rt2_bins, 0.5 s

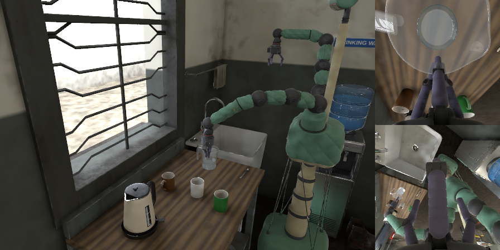R 409 -304 659, 0 0 -100, -50 -87 1, 102. L 627 472 122, 1 -7 -100, -78 -62 4, 8. Camera 23 1877 940, 44 -82 -36, -88 -48 1

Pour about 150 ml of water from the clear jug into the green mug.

0 128 128 128 128 128 128 0 128 128 156 128 128 128 255
